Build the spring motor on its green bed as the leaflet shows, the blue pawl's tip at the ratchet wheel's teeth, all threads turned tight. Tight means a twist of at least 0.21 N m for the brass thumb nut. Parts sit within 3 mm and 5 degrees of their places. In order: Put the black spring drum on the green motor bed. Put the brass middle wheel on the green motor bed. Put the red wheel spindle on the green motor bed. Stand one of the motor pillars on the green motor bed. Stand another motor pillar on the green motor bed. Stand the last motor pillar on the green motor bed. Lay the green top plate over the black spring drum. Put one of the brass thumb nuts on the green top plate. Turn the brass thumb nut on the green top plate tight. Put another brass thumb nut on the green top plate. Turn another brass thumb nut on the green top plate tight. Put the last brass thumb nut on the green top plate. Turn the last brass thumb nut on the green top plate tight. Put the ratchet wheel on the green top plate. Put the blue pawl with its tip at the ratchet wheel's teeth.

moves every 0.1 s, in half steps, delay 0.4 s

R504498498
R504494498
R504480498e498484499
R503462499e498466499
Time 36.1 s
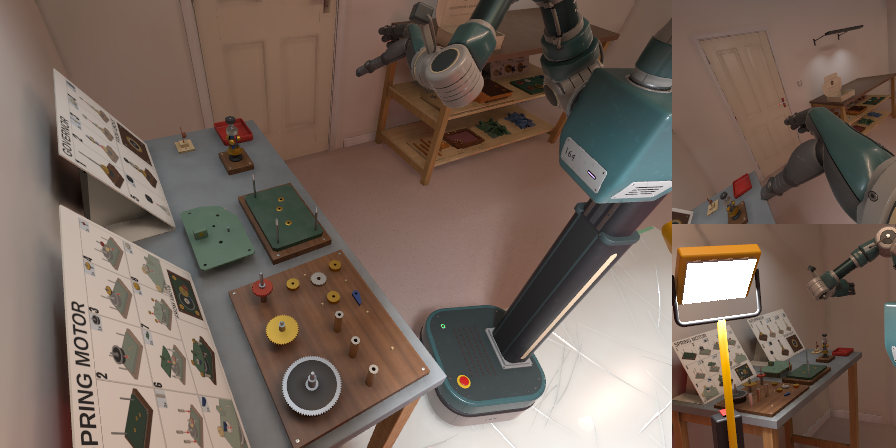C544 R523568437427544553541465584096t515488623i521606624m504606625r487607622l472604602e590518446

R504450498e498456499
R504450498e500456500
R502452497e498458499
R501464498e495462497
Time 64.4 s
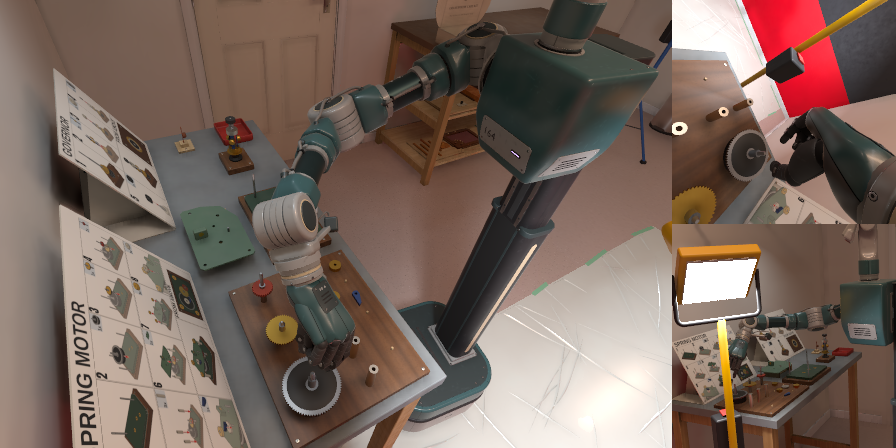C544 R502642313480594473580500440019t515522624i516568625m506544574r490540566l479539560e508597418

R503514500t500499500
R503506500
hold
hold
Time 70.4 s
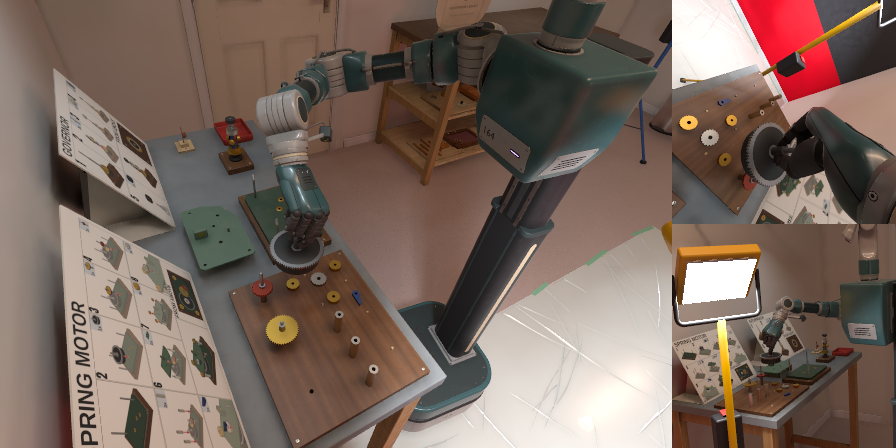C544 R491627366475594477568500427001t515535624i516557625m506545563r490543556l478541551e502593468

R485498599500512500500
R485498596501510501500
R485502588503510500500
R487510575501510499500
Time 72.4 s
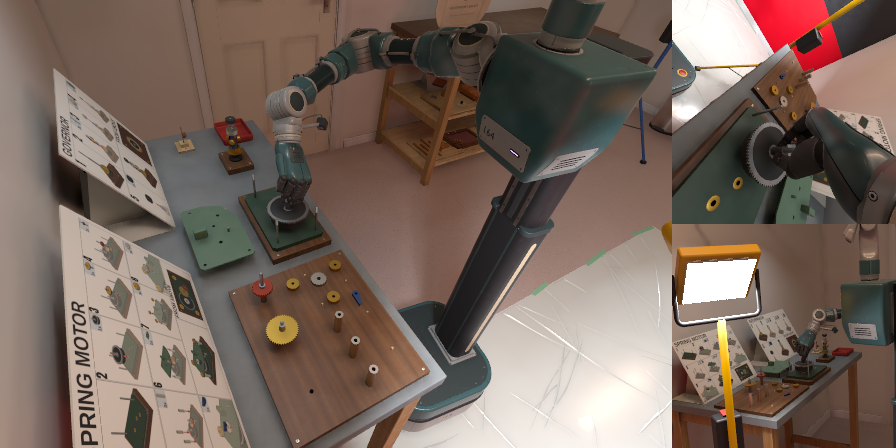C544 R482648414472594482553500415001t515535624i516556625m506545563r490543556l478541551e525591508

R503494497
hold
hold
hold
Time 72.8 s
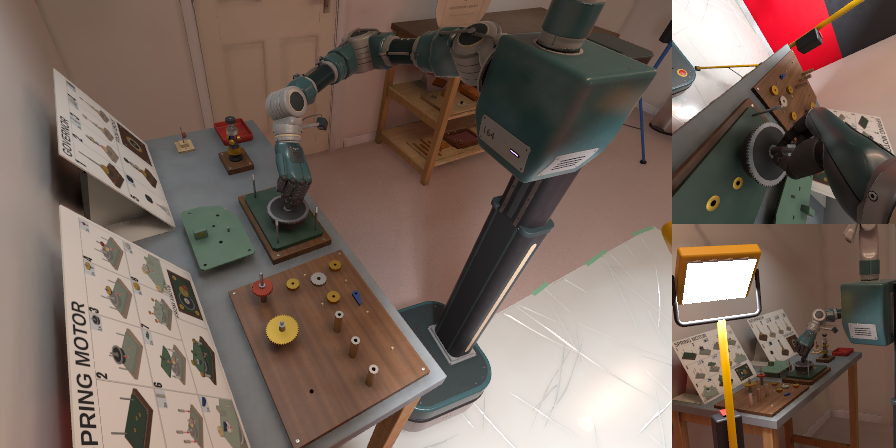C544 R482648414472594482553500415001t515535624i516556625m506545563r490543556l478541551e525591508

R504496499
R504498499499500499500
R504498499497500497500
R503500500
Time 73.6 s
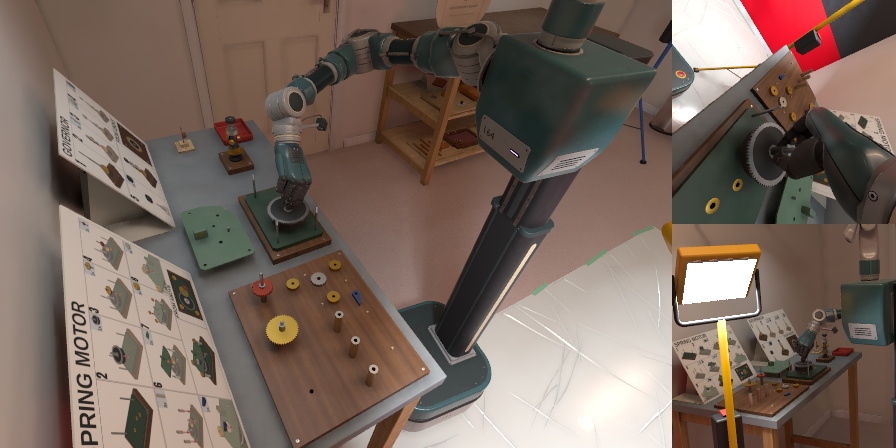C544 R482648414473594481553498415001t515535624i516556625m506545563r490543556l478541551e525592508

R504506499
R503508500
R503504500
hold
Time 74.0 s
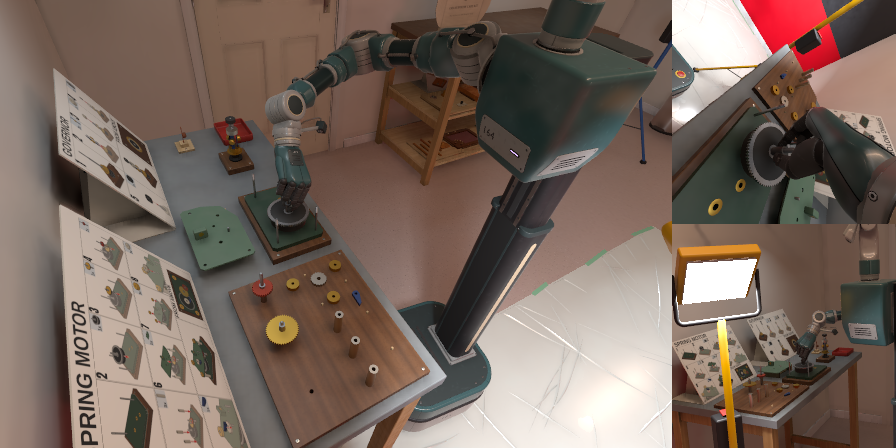C544 R482650414473594481553498415001t515535624i516556625m506545563r490543556l478541551e525592508

hold
R503498497t504525490i505476489
Rt501509497i501491497
Rt500499500i500501500
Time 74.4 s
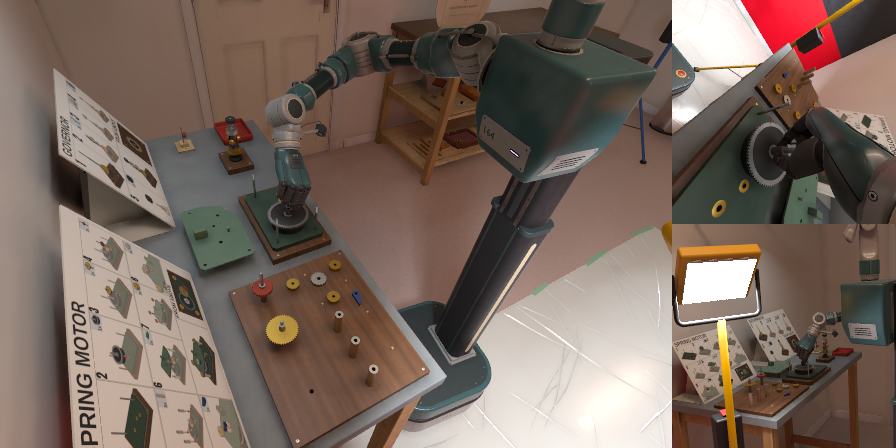C544 R482652414473594481553498415001t515535624i516556625m506545563r490543556l478541551e525593507

Rt500499500i500501500
Rt500499500i500502500
R504500499499500499500t500499500i500502500
Rt500496500i499506500m500500502r500499501l500499501
R503500500t500490500i499511500m500501504r500499502
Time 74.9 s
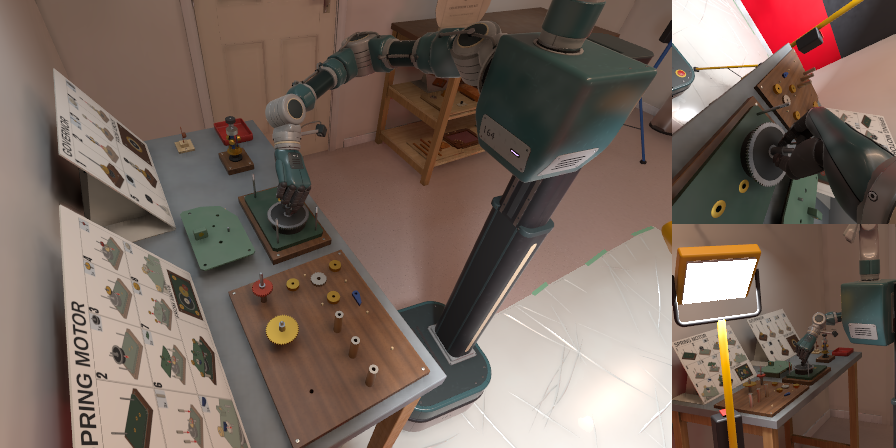C544 R482652414473594481553498415003t515533624i516557625m506545563r490543556l478541551e525593507

Rm500499505r500498506l500499504
Rt500495500m500498508r500499504l501499504
Rm500497505r500498507l501499506
Rt500501500m500500503
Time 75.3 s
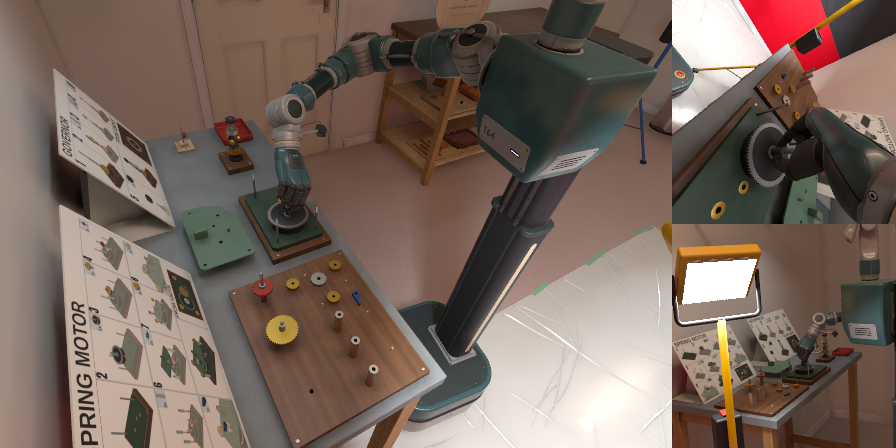C544 R482652413473594480553497415007t515531624i516559625m506545563r490543556l478541551e525593507

Rm500500502r500499504l500499504
Rm500500502l500500502
Rm500500502r500500501
Rm500500502
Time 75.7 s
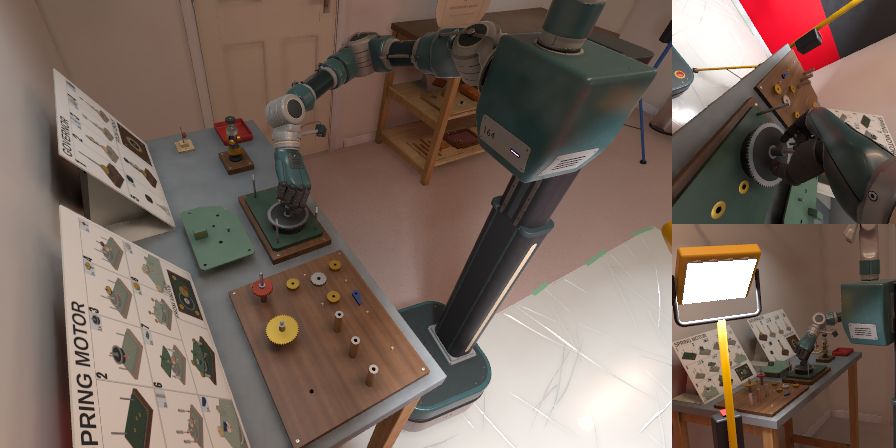C544 R482652414473594480553497415019t515522624i515570625m507543571r490541561l478540555e525593507

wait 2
R503488497t500503500i500497500
R503476497t501512497i502488497m500500499r500500499l500500499
R501464499t502523494i503478494m500500497r500500497l501500497
R503458500t500499500i500502500m499500500r500500501l500500501
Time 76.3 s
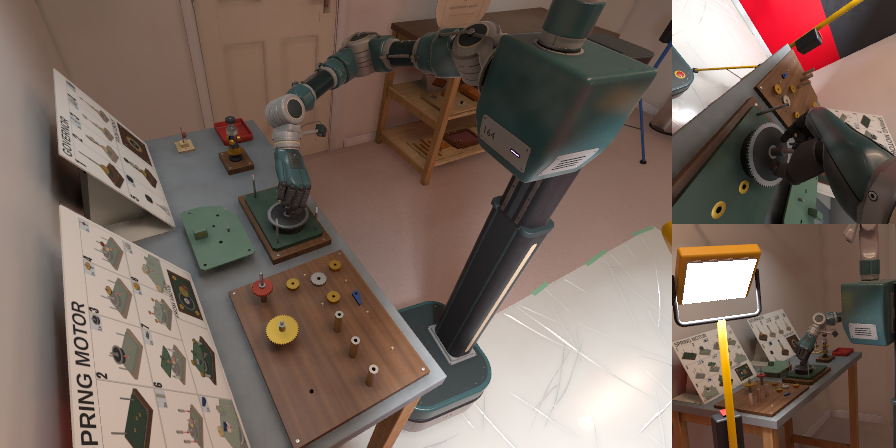C544 R482652414473594480553497415018t515523624i515570625m507543574r490540566l478539559e525593507

R504452496
R504448487t499487503i498514503r500500502l500500502
R504458467501496501500t499494501i499505501
R506474449501492501500
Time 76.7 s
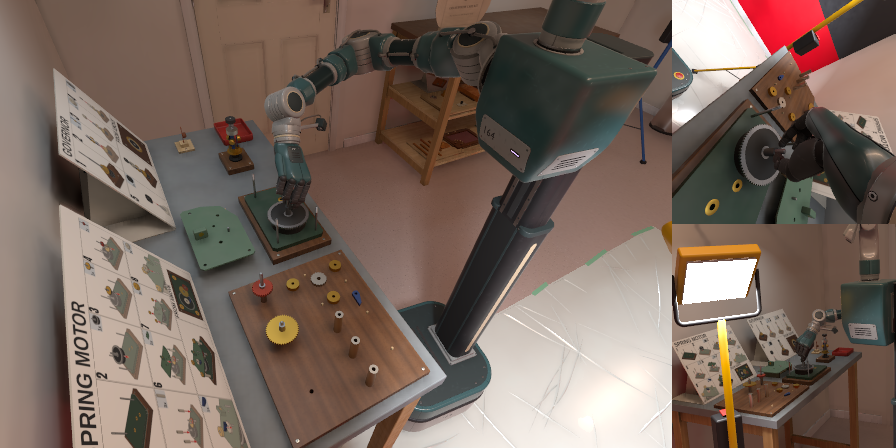C544 R482647413473594480553497415000t516536622i517556622m507543572r490540564l479539558e525592508

R506488435501490501500e463510455
R506496429501488501500t500501500
R509498415500486500500
R510500402500486500500
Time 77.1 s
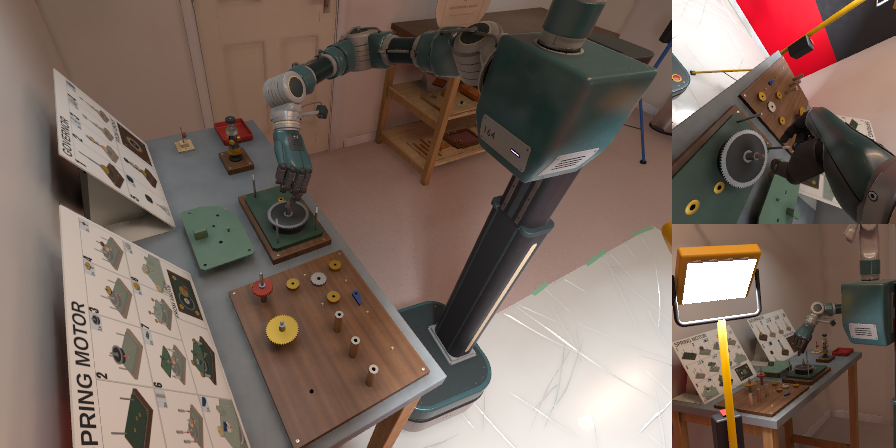C544 R483638409473594480555498416017t515525624i515569625m506543574r490540566l479539560e523590507

R510498391501488501500
R512500390501488501500
R513500388501490501500e464508404
R512502390501492501500e469504401
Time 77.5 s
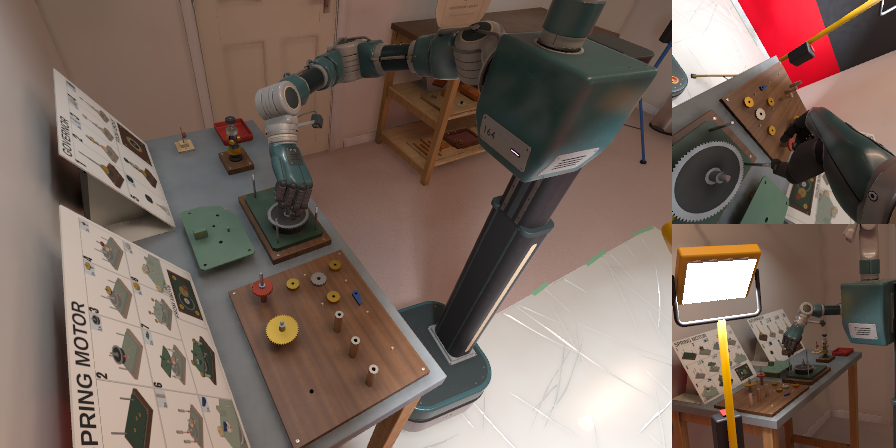C544 R484637393475594478562498422016t515525624i515569625m506543574r490540566l479539560e515594495

R510512391500492503500e478508401
R512528395499490501500
R512538398499490501500
R509544404500490503500
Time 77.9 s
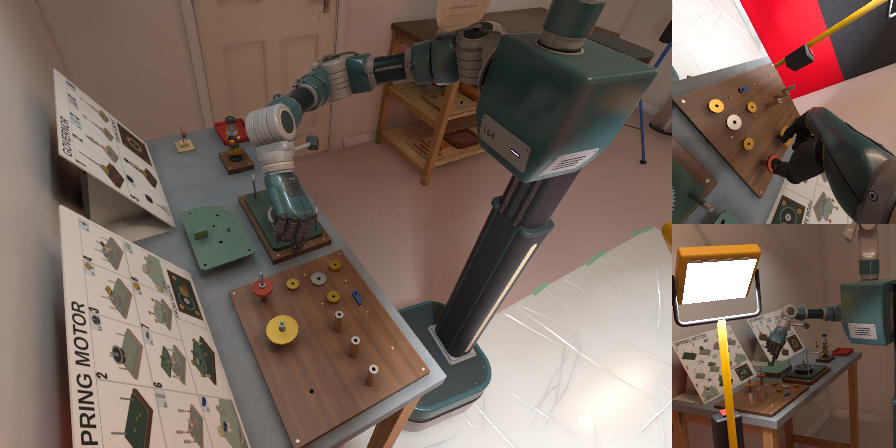C544 R485638370477595478568499427015t515526624i515569625m506543574r490540566l479539560e506597474

R505550422500492503500
R500552446499494501500
R497544472
R499528487
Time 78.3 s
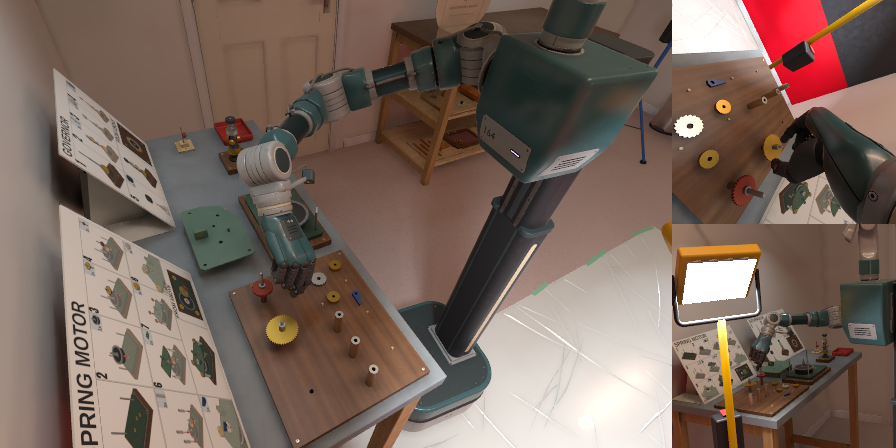C544 R487644347478594476573500432015t515526624i515569625m506543574r490540566l479539560e503600453

R500514494
R500506497
R501502499
hold
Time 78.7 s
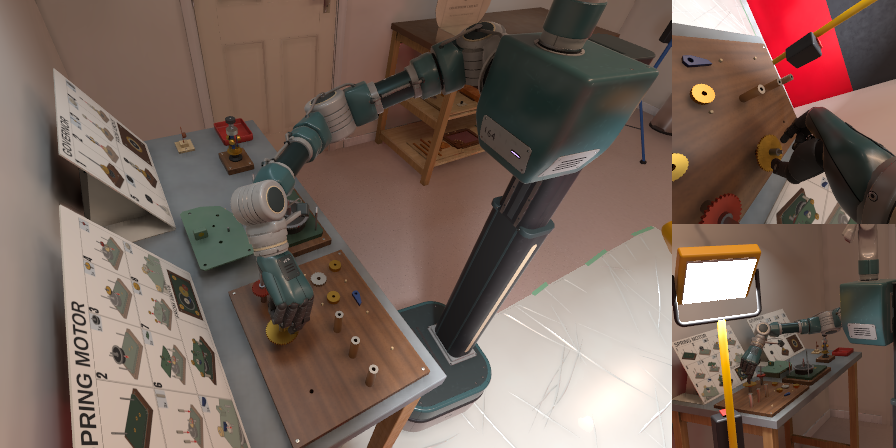C544 R487654337478594475576500435015t515526624i515569625m506543574r490540566l479539560e505604439

hold
hold
hold
hold
R503500500
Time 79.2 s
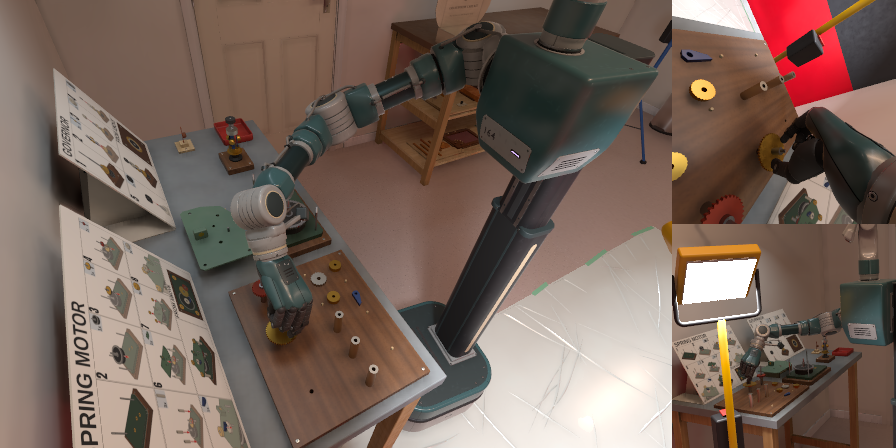C544 R486655337478594475576500435015t515526624i515569625m506543574r490540566l479539560e506605438

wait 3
R503502500t500504500i500496500
R503504500
R503504500t500504500i500496500
Rt500504500i500495500
Rt500504500
Ri500495500
Rt500504500i500495500
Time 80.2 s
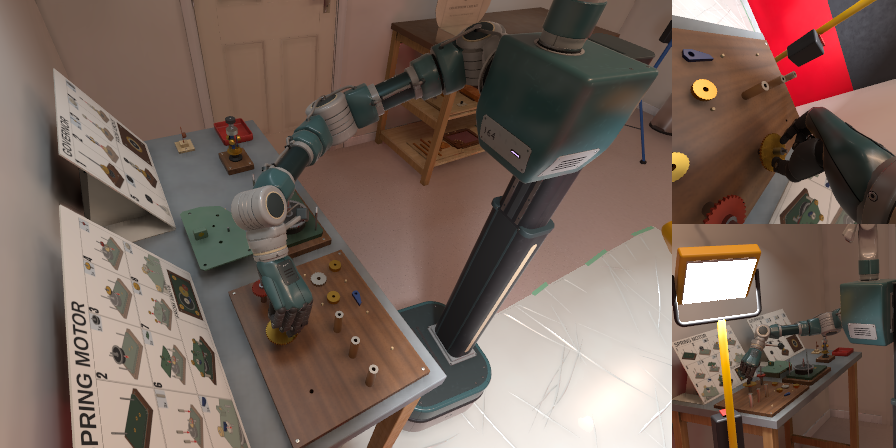C544 R486656337478594475576500435012t515528624i516567625m506543574r490540566l479539560e506606438

Rt500504500i500495500
Rt500504500i501495500
Rt500501500i500498500
Rt500506498i501493498m500500499r500500499l500500499
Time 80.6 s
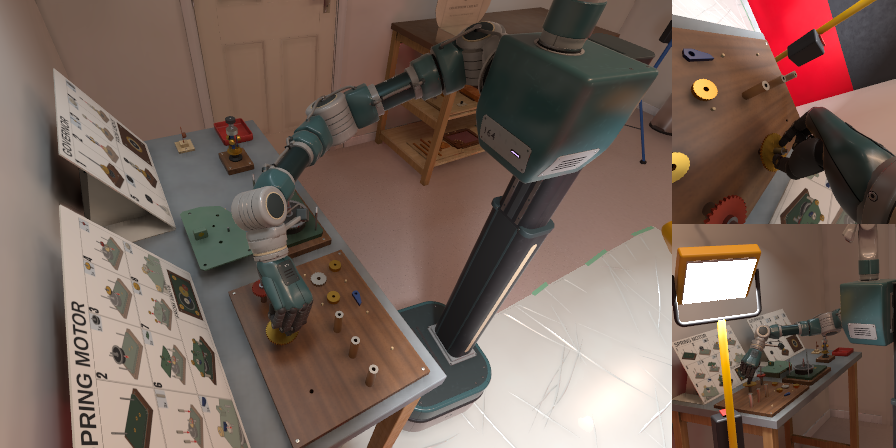C544 R486656337478594475576500435004t515533624i516561626m506543574r490540566l479539560e506606438

R501500499t501512496i502488495m501500497r500500497l500500497
Rt502516494i503485493l501500497
Rm500500497r500500497
Rt501516494i502485494m500500497r500500497l501501498
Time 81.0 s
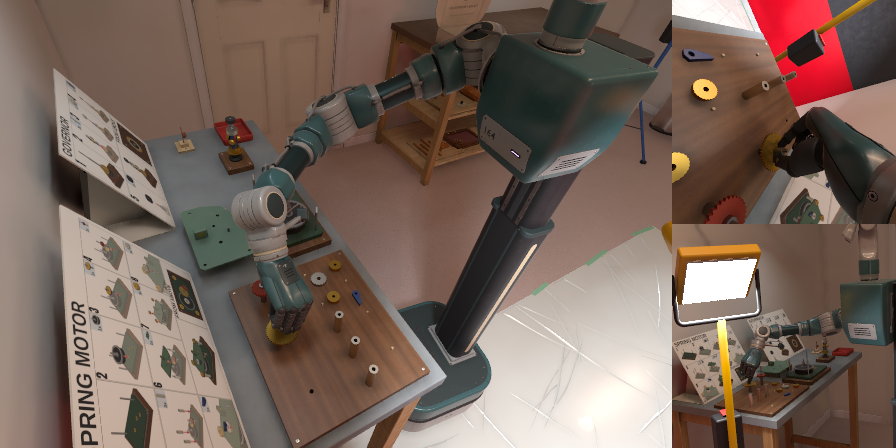C544 R486656337478594475576500435002t515534625i516558626m506543574r490540566l479539560e506606438

Rm500500497l500500498
R503496500m500500497r500500497l500500498
R503486500t502515495m500500497r500500497l500500498
R503470503e490480504
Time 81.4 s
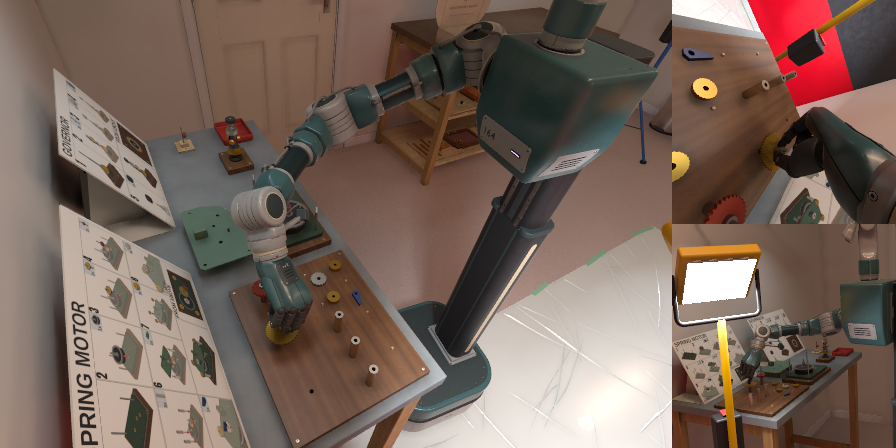C544 R486656337478594475576500435000t515536624i517557625m506543571r491540563l479539557e506606438

R501450513500502500500m500500497r499501497l500501498
R500432523500504500500
R498414533500506500500
R497406545501508499500m500501498r500501499l500501499
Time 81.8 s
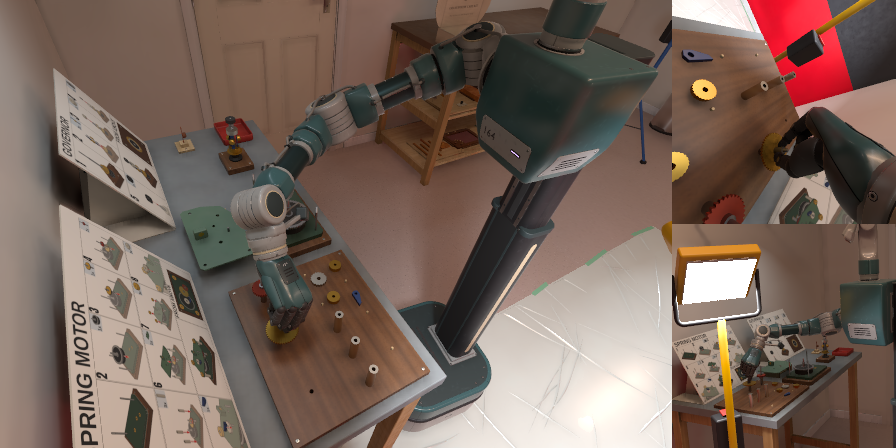C544 R486655337478594475576500435000t515536624i516557625m506544567r491540559l479540554e506605438

R494414562501512499500
R493430578500514500500
R493456581500516500500m500501499r500502499l500501499e500478579
R494476574501514499500e505484574
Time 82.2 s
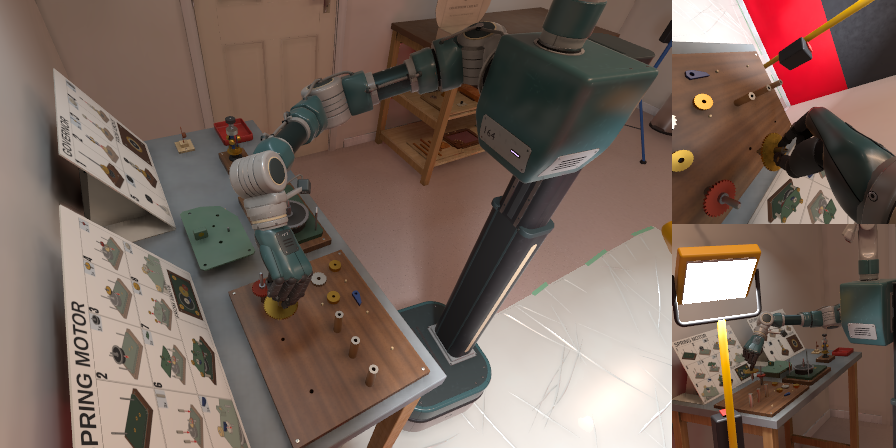C544 R485640343477594475573500432000t515536624i516557625m507544565r490541557l478541552e502599444

R495492566503512500500e510492564
R494498565501512501500e514494565
R493500581500516500500
R490498598500518500500
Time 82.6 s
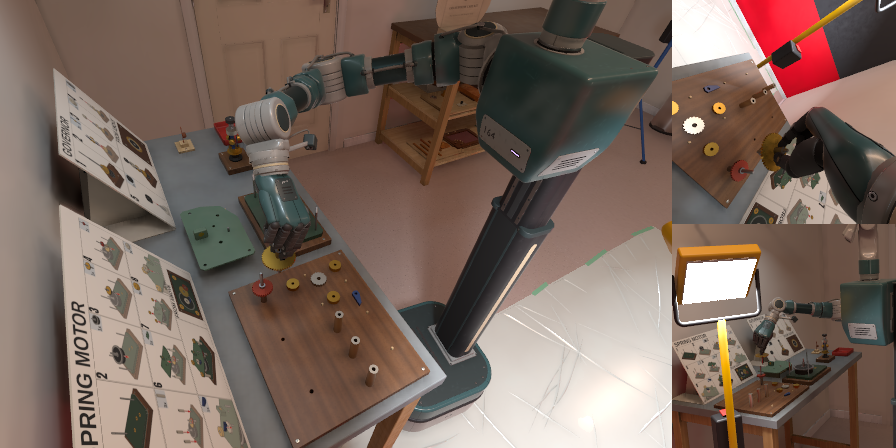C544 R484627357475594478567500426000t515536624i516557625m507545563r490542556l478542551e501593460

R490498609501520499500
R490498609501520499500
R488500607500520500500
R488500607500520500500
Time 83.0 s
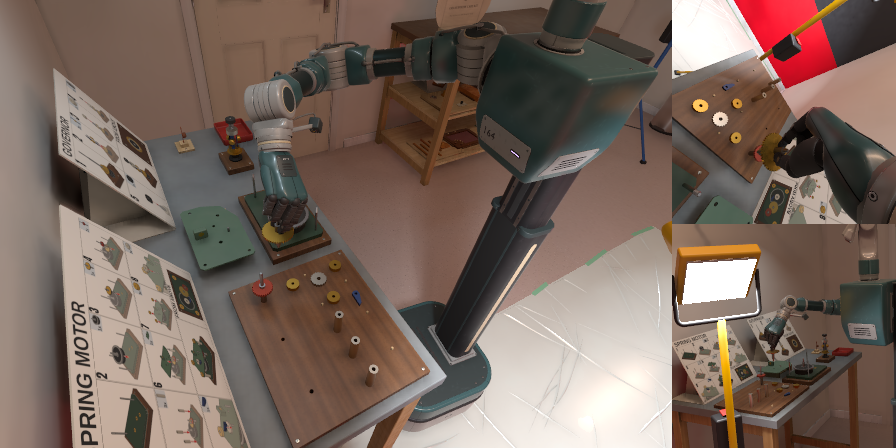C544 R481627375473594481557500418000t515536624i516557625m507545563r490543556l478542551e504591475

R488508607500520500500
R490518606501520499500
R491538596501518499500e556472563
R493554581501516501500
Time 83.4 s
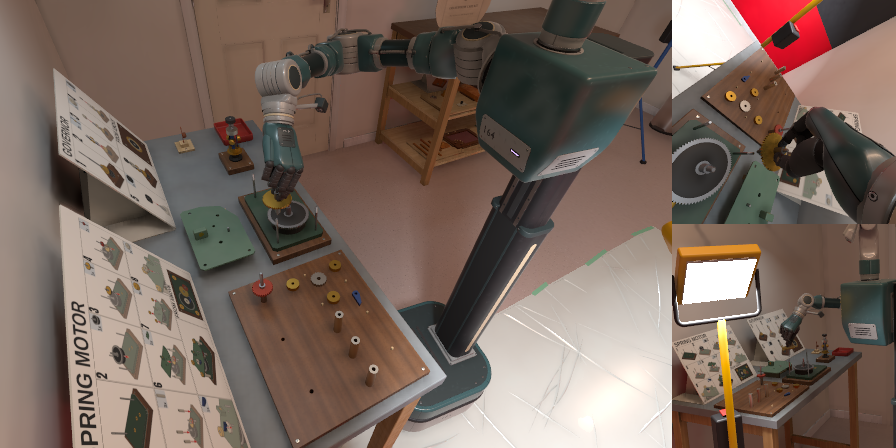C544 R478627399470594485545500411000t515536624i516557625m507545563r490543556l478542551e514589496

R494566554501510501500
R498566530
R501550510501502499500
R504530501
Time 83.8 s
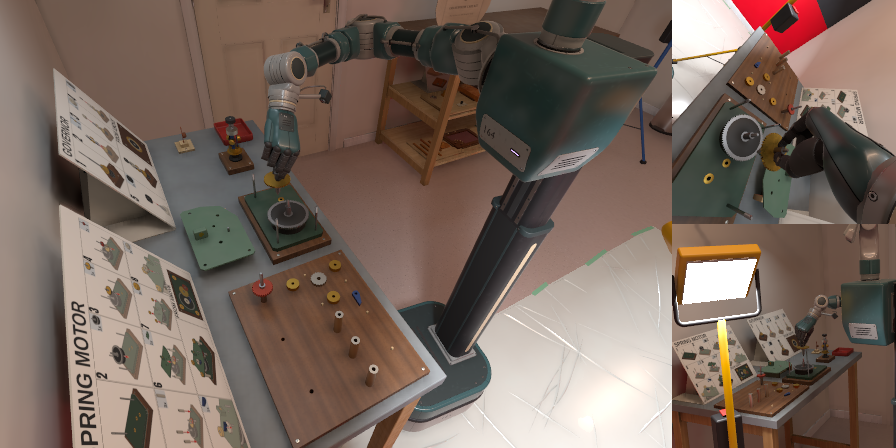C544 R476631419469595489533500406000t515536624i516557625m507545563r490543556l478542551e526584511

R504514499
R503506500
R501502499
hold
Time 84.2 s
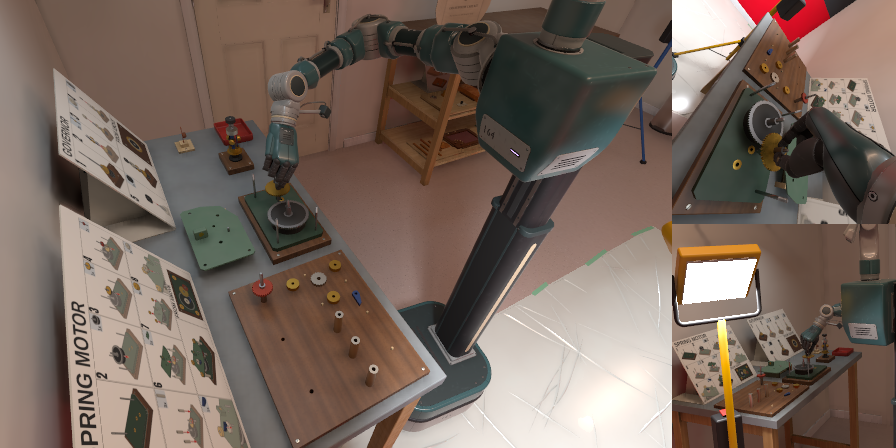C544 R475645427469595491528501404000t515536624i516557625m507545563r490543556l478542551e531584515

Rt503516495
R504498499
hold
hold
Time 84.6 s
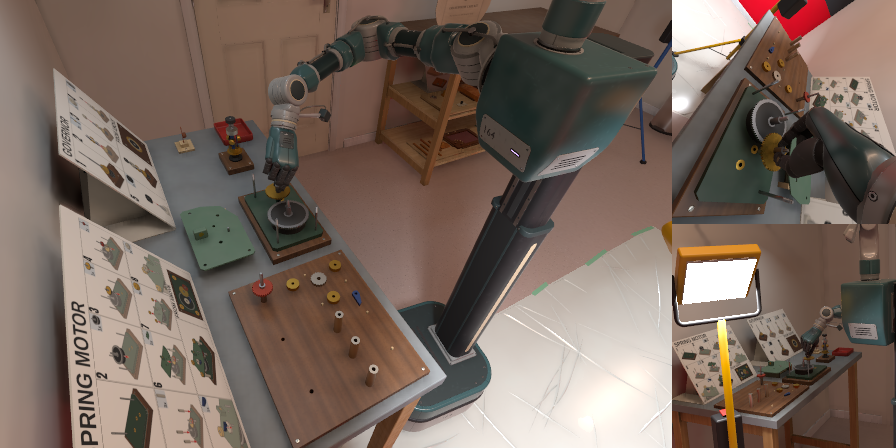C544 R474647427469595492528501404000t515536624i516557625m507545563r490543556l478542551e531585515

R503498497499500501500
R506500497
R506502497497500503500
R506504497
R506506497
